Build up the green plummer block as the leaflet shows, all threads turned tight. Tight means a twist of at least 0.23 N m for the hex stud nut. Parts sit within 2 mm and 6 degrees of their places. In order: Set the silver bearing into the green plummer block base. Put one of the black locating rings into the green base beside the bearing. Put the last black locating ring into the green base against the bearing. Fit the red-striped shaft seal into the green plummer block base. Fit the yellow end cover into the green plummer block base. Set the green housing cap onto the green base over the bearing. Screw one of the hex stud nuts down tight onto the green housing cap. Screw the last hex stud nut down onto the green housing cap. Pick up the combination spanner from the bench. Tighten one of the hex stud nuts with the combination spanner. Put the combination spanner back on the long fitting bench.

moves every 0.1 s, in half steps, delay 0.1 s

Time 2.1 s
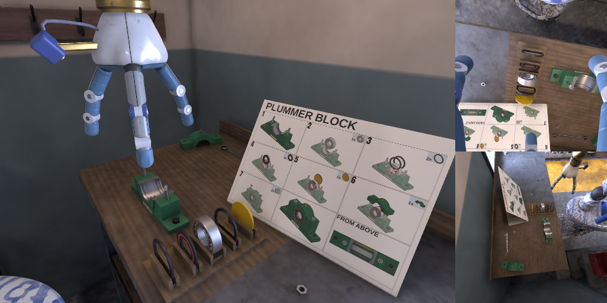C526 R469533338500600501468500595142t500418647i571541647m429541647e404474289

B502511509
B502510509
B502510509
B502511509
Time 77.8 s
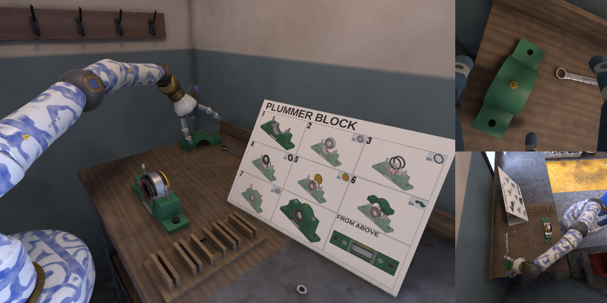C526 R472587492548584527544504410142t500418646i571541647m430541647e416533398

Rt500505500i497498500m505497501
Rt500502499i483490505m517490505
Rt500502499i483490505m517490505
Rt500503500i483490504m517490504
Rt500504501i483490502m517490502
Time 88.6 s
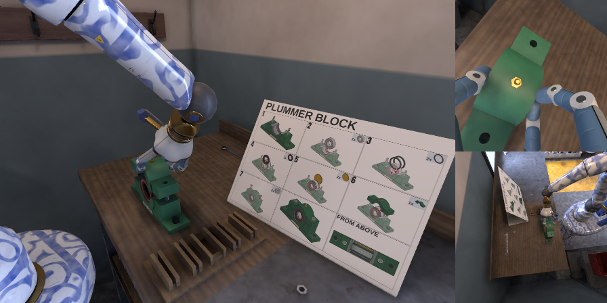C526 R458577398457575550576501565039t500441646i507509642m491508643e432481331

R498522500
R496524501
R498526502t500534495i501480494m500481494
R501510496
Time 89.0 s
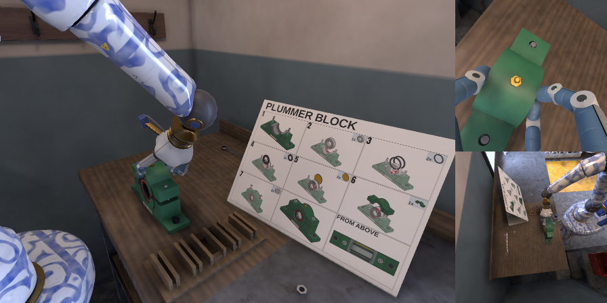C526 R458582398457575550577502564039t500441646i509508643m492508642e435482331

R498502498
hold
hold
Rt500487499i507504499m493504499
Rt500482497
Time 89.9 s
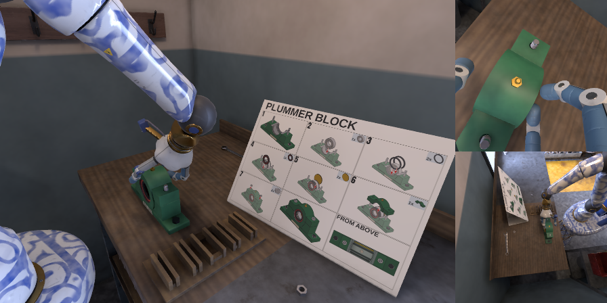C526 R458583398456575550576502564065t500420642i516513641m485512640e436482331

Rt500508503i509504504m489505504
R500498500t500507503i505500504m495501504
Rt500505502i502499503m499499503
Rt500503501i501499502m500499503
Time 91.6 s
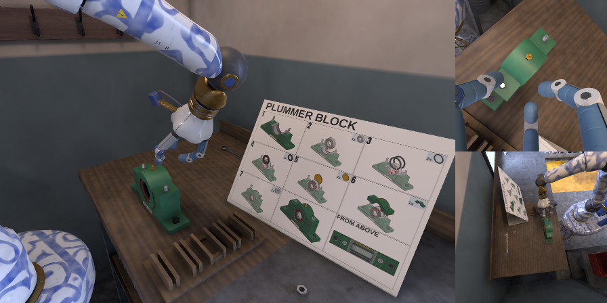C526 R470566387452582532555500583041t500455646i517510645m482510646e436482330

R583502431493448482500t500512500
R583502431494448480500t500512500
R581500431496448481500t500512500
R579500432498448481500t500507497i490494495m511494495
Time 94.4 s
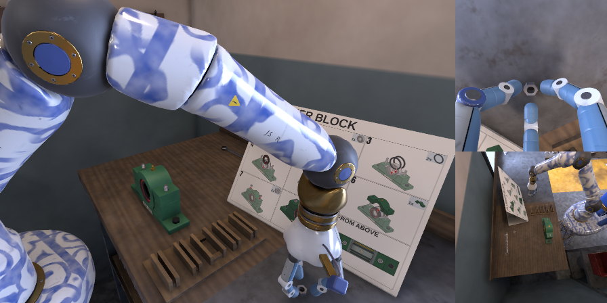C526 R535604331500600501410499544027t500478647i518511647m481511647e465503313

R500512500
hold
hold
Rt500505500i496497500m504498500
hold
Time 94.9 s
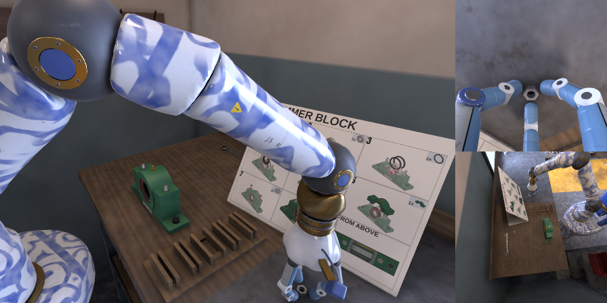C526 R535606331500600501410500544027t500479646i518511647m481511647e466504313

Rt500505500i496497500m504497500
Rt500505500i496498500m504497500
Rt500505500i496498500m504497500
Rt500505500i496498500m504498500
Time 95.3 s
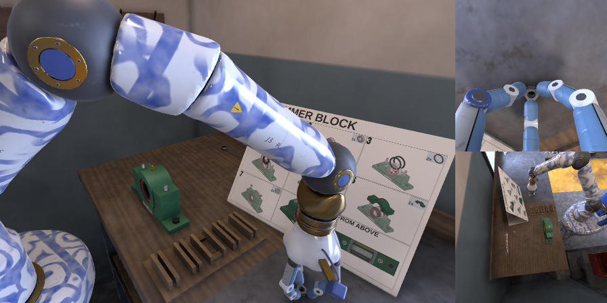C526 R535606331500600501410500544016t500485647i514508647m486508647e466504313

Rt500501499i498499499m502499499
Rt500504497i493496496m507496496
R498498502t500505497
R500482500
R500464500498496500500
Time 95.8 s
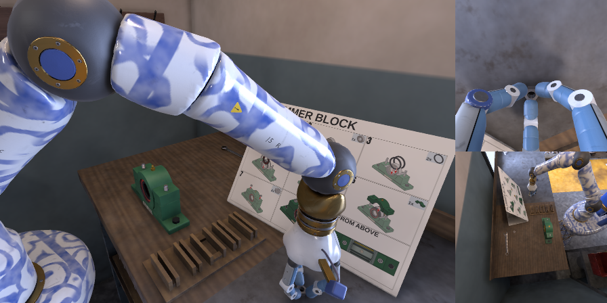C526 R534606331500600501410500544013t500486646i513507646m487507646e466504313

R498454500498490500500
R498450502500486500500
R497446504502484500500
R495444505500482500500
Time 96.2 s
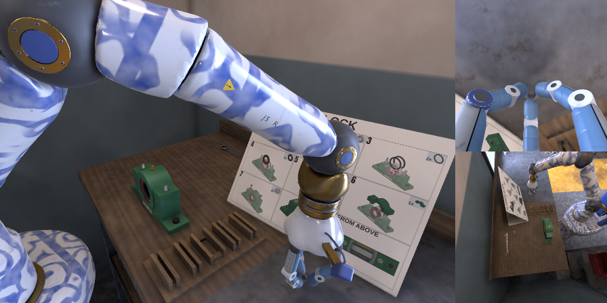C526 R534597331500600500408500538013t500486646i513507646m487507646e463500313

R493440507500480500500
R488438510500478500500
R481436513500476502500
R469434522500474502500
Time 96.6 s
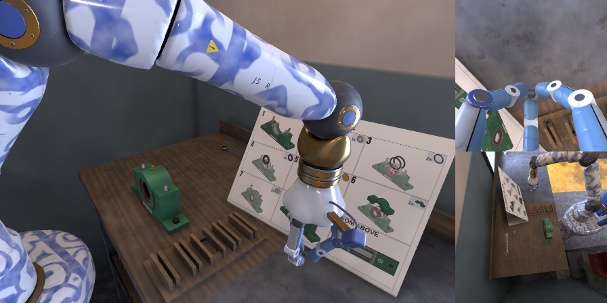C526 R532584333501600500403501524013t500486646i513507646m487507646e458496313

R455440532500472500500
R436456544500468500500
R421476556500466502500
R414492560502464502500
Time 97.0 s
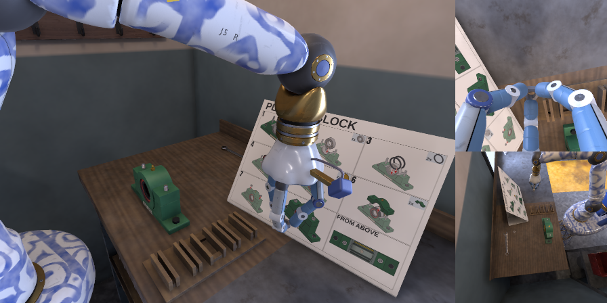C526 R522572340501600500400501502013t500486646i513507646m487507646e448488314

R410498563502462502500
R405498564500462502500
R407498567500462500500
R407500565502462502500
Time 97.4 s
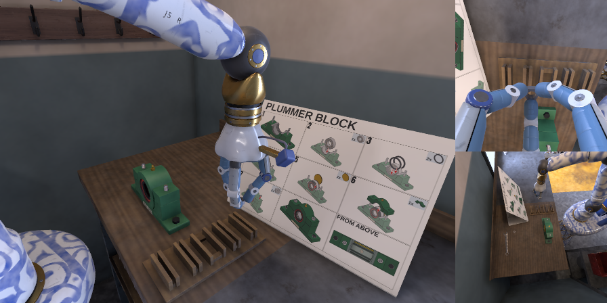C526 R503571353501600500403500475013t500486646i513507646m487507646e435481318

R410500563502462502500e453484511
R409500565502462502500e461488502
R409500565502464502500e470492496
R412500564502464502500e479494494
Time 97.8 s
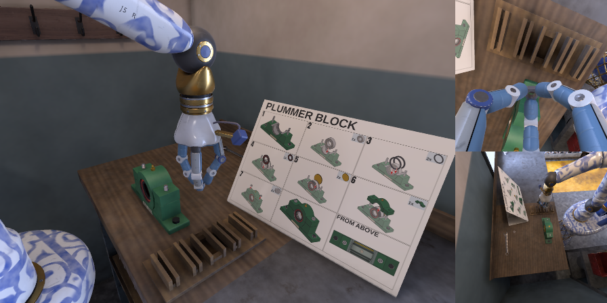C526 R483571367501600500414501448013t500486646i513507646m487507646e423477321

R419504557502466500500e486496497
R436512546502474500500e496500499
R457518532502484502500e508502502
R476516520e512504500
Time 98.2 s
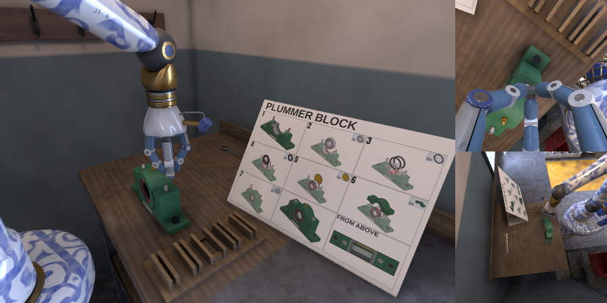C526 R466572379501600500429501429013t500486646i513507646m487507646e419476321

R490508508
hold
hold
R502512500
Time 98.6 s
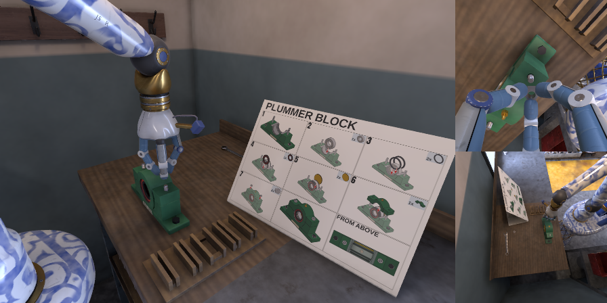C526 R462574382500600500432500427013t500486646i513507646m487507646e421477321

R502526502500498500500
R502528502
R502526500
R500520500
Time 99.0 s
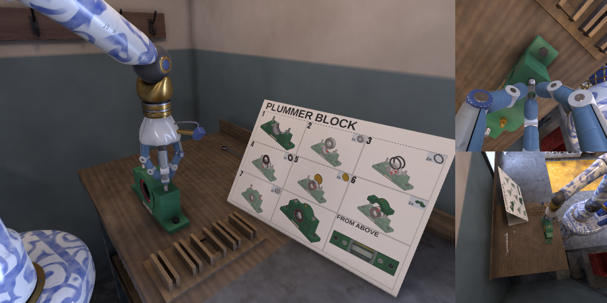C526 R463579382500600500432500427013t500486646i513507646m487507646e425478320

R500514500
R500510500
R500508500
R500506500
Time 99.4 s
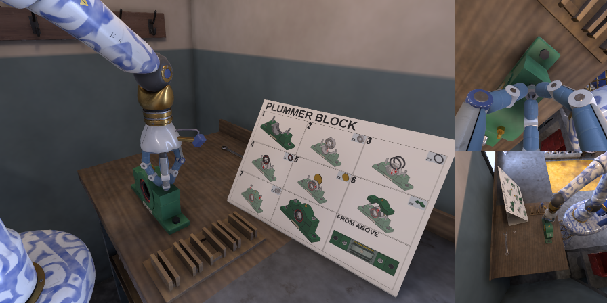C526 R463582382500600500432500427013t500486646i513507646m487507646e428479320

R500502500
hold
hold
R500500500500548500500
R500502500500596500500
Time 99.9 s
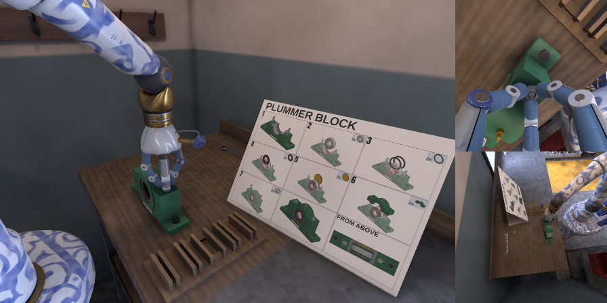C526 R463583382500600500432500427013t500487646i513507646m488507646e429479320

R500502500498614500500
R500500500498614500500
R500500500500614500500
R500502500500616500500
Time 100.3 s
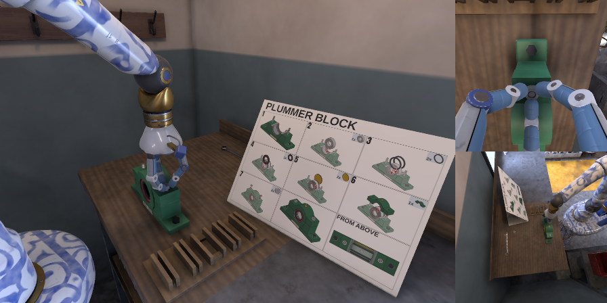C526 R463583382500600500400500496013t500487646i513507646m488508646e424478324

R500502500500616500500
R500502500500614500500
R500502500500614500500
R500502502500614502500
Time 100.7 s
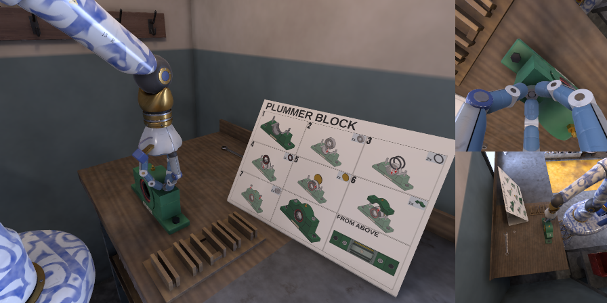C526 R463583382500600500432500574013t500486646i513507646m488507646e422477326

R500502502500614502500
R500502502500614500500
R500502502498614500500i492498496m504496497
R500502500498614500500e504500501
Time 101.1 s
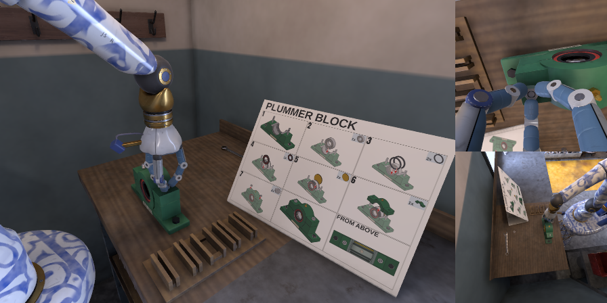C526 R463583382500600500512500599013t500486646i513506646m488507646e420477328

R500502500500616500500
R502502500500616500500
R502502500500614500500
R502502500500614500500
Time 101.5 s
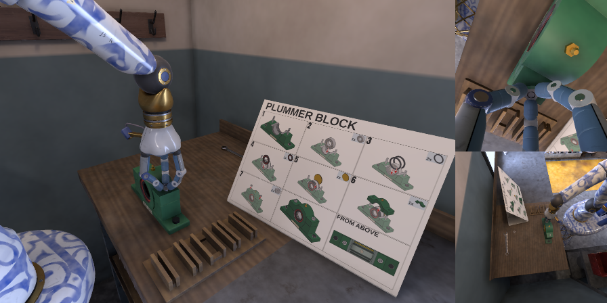C526 R463583382500600500583500556013t500486646i512507646m487507646e420477328

R500500500500616500500
R500500500500616500500i494497497m505497498
R500502500498614498500
R502502500498614500500
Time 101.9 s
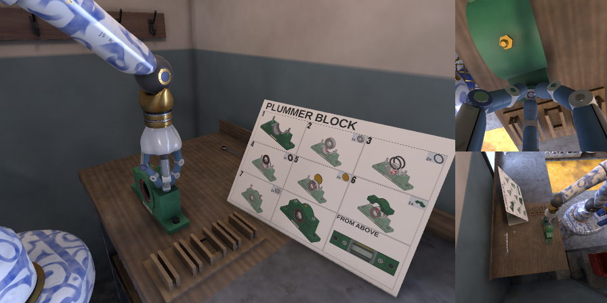C526 R463583382499600500596501473013t500486646i512507646m487507646e419477329

R502502500500616500500
R500502500500616500500
R500502500500616498500
R500502500498606500500
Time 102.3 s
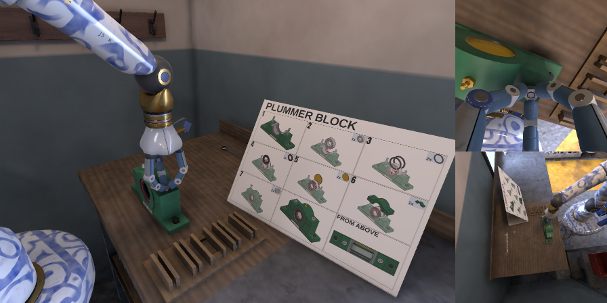C526 R463583382500600500541501409013t500486646i512507646m487507646e418477330

R500500500498568500500
R502502500500524500500
hold
hold
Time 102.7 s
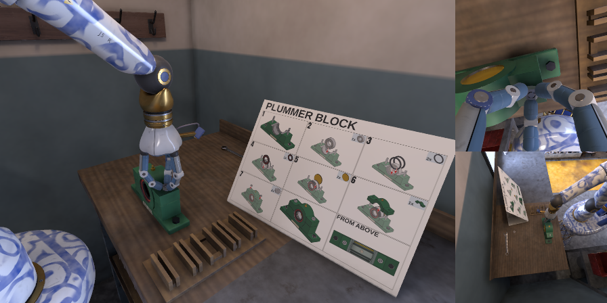C526 R463583382500600500491500400013t500486646i512507646m487507646e418477331

R500502500500496500500t500502499i497498499m503498499
R500502498500494500500t500499500i500499500m501500500
R500502498500486500500i501500500m499500500
R500502500500470500500t500499500i501501500m498501500
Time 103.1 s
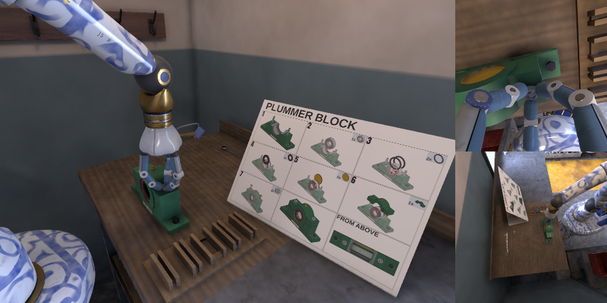C526 R463583382500600501493501400014t500485646i513507646m487507646e418477331

R500502500500436500500t500498500i502502500m498501500
R500500500500404500500t500497500i503502500m498502500e507500493
R500498500500390500500t500496500i503502500m497502500
R500500500500388500500t500498500
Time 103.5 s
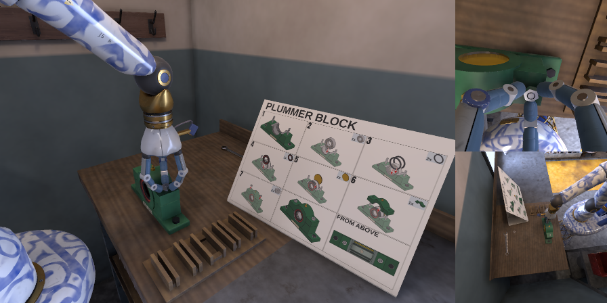C526 R463584382500600500537500407019t500483647i515509646m484508646e418477330

R500500500500388500500t500498500m499501500
R500500500500386500500i501500500
R500500498500386500500m500501500
R500500500500388502500
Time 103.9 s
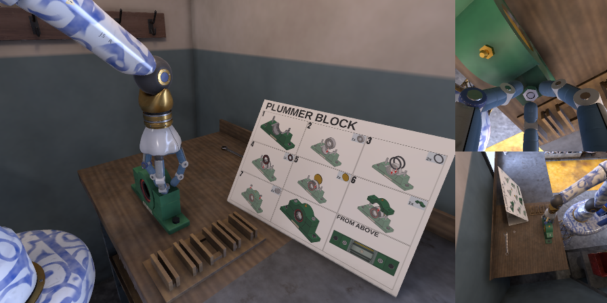C526 R463583382500600500595500467024t500480647i517510646m482510646e419477329

R500498500500386502500
R500500500502388500500m499500500
R500500500502386500500i501501500
R500500500500386500500
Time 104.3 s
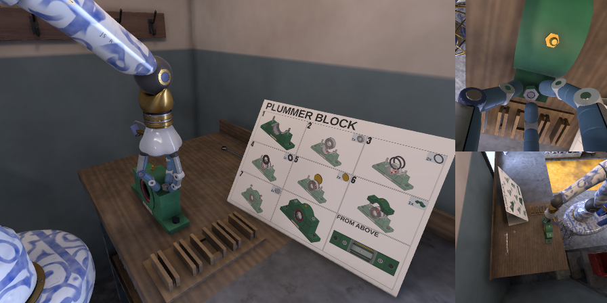C526 R463583382500600500587500549025t500480647i517510646m482511646e419477329

R502500500500388500500e512502492
R500500500500388500500
R500498500500388500500
R500498500500386500500
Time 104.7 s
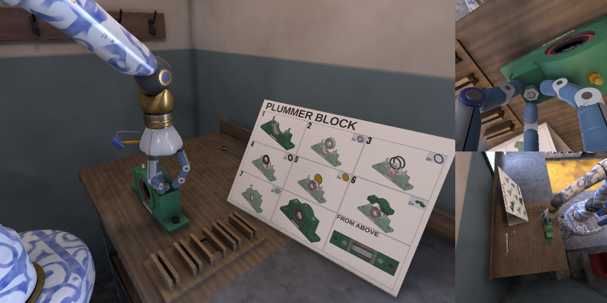C526 R463584382500600500520500598026t500480647i518511646m482510646e421477327

R500500500500388500500
R500500500500386500500
R500500500500386500500
R500500500500386500500e513502488
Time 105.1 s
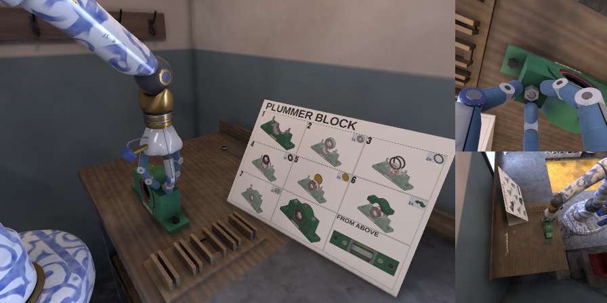C526 R463583382500600500440500580026t500480647i518511646m482510646e422477327

R500500500500386500500
R500500500500388500500
R500500500500388500500
R500498500502394500500
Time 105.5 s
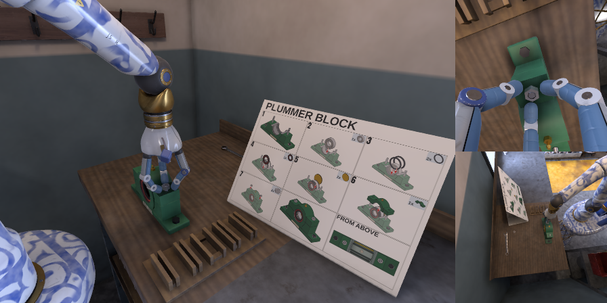C526 R463584382500600500400500507026t500480647i518511646m482510646e425478324

R500498500502434500500
R498500500500476500500
hold
R500500500
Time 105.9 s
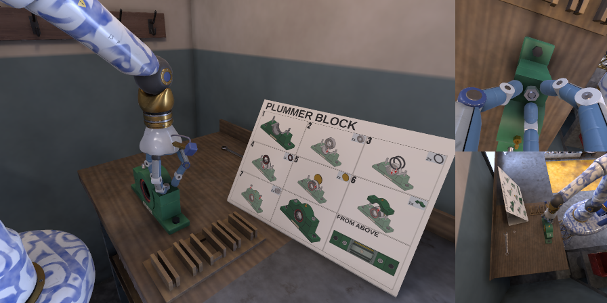C526 R463583382500600500410500457026t500480647i518511646m482510646e426478323

R500500500500500500500t500503500i499499500m502499500
R500500500500496500500t500505500i497498500m504498500
R500500500500494500500t500505500
R500500498t500505500i497498500m504498500
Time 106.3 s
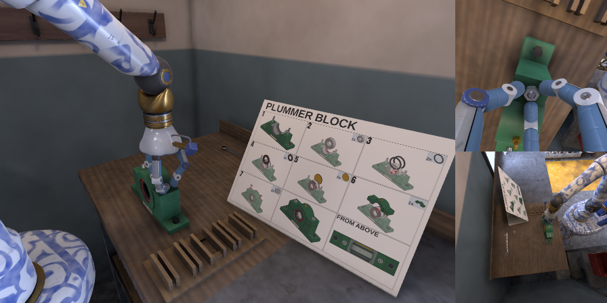C526 R463584382500600500410500456021t500483647i517510646m484509646e426478323

R500500498500506500500t500505500i497498500m504498500
R500500500500546500500t500500499i497498500m504498500
R500500500500588500500t500499500i496498501m500500499
R500500498500606500500t500502499i500501500m501499499
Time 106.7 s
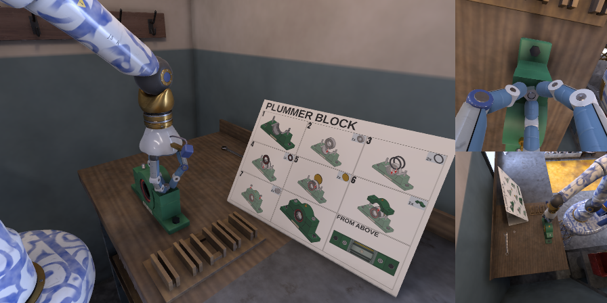C526 R463584382500600500403500477015t500485647i514508647m487508647e426478323

R500500500500608500500t500507498i495498497m506495497
R502500500498610500500t500511495i491495494m512492494
R500500500498608500500t500512494i487493492m515490492
R500500500500610500500m514490492
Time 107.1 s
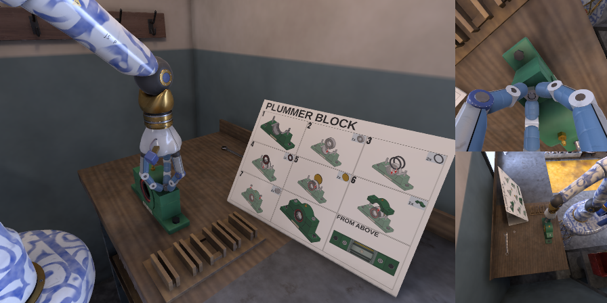C526 R463584382500600500417500555013t500487646i513507646m488508646e423477326

R500498500500610500500m513490492
R500498500500612500500
R500500500500612500500
R500498500500610500500e500500500
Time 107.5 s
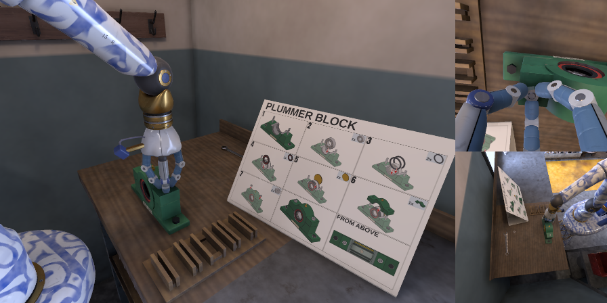C526 R463584382500600500485500599012t500487646i513507646m488508646e421477327

R502498500500610500500
R502500500500612500500
R502498500500608500500
R502498500500608500500
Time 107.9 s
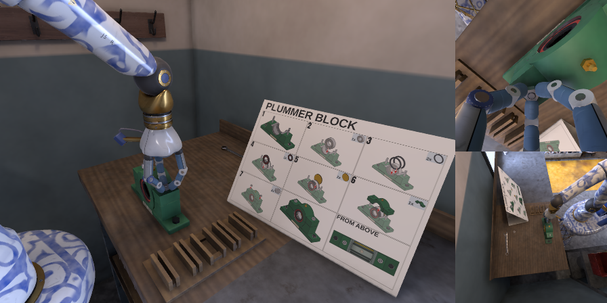C526 R463584382500600500562500578012t500487646i513507646m488508646e421477328

R502500500500610500500
R502500500500610500500
R502498500500612500500
R502498498500610500500
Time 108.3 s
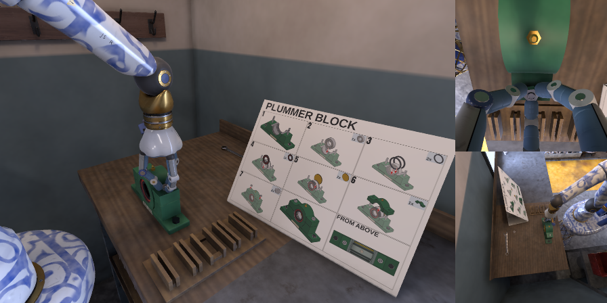C526 R463584382500600500600500507012t500486647i513506645m488507646e420477329

R502500498498610500500
R502500498498610500500i488494494m512492493
R502500498500610498500
R500498498500612498500
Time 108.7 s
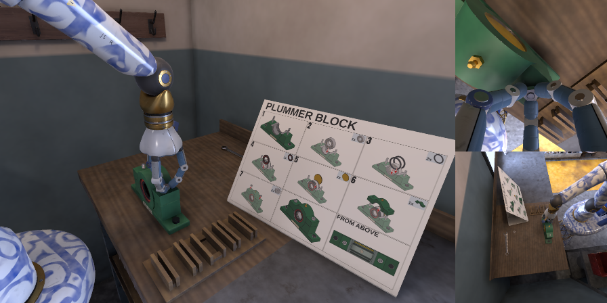C526 R463584382500600500573500432012t500486647i512506645m488507646e419477330

R500498498500612500500
R502500498498610500500
R502500498498604500500
R500500498500588500500
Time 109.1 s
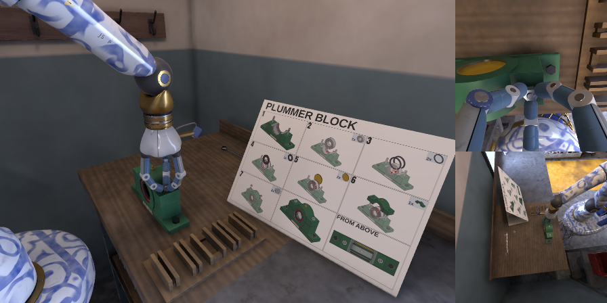C526 R463584382500600500499500400012t500486647i512506646m487507646e418477331

R500500498500566500500
R500500498498556500500
R500498498498550500500
R500498498500532500500t500511495i491494494m512492493
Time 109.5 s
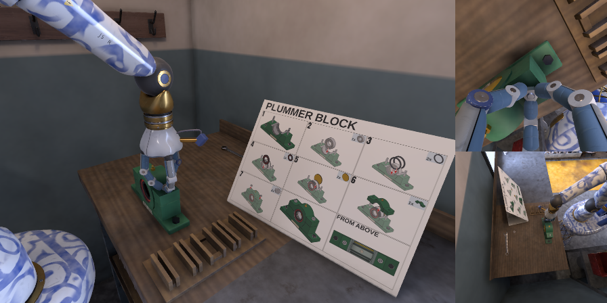C526 R463584382500600500451500413012t500486647i512507646m487507646e418477331

Rt500512495i490493494m513492493
hold
Rm513492492
Rt500509496i492495496m510494495
Rt500503499i497498499m504498499
R500500498500494500500t500499500i501500500m499500500
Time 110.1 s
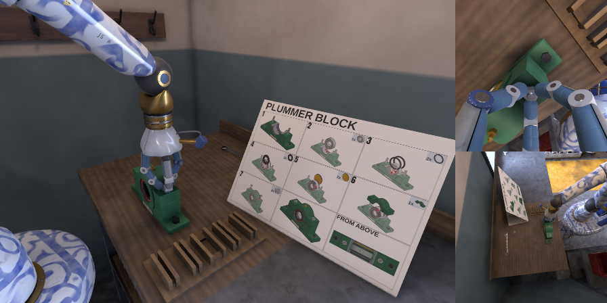C526 R463584382500600500443500418013t500486647i512507646m487507647e417477331

R500500498500484500500t500499500i501500500m499500500
R500500500500470500500t500498499i502501499m499501499
R500500500500438500500t500498499m499501499
R500500500500408500500t500495499i505503500m496503499
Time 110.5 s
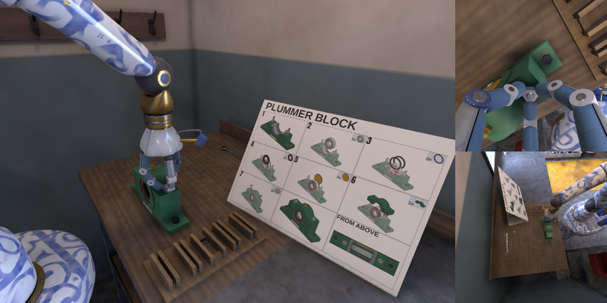C526 R463584382500600500459500409017t500483647i514507645m485508647e417477331

R500498500500396500500t500496500i504502501m497503500
R500498500500392500500i503502501
R500500500500390500500
R500500500500390500500
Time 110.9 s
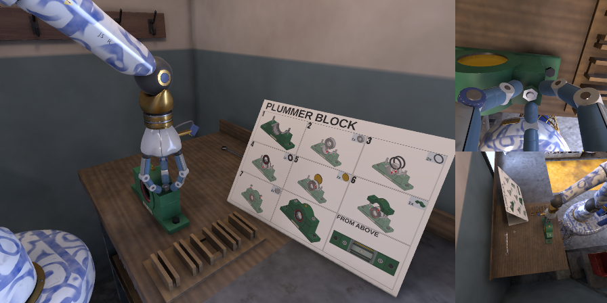C526 R463584382500600500535500406025t500479647i518510646m482510646e418477331

R500500500500392500500
R500500500502390500500
R500500500502392502500
R500500500500392502500
